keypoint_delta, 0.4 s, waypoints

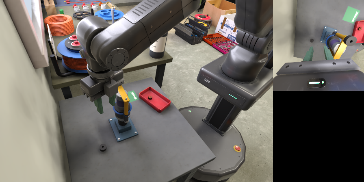R -77 391 345, 0 100 1, 70 -1 71, 36. Base. Camera 1265, 3 69 73, 100 -4 0

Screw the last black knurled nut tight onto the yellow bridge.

R488593468534500483465500515 B500500500
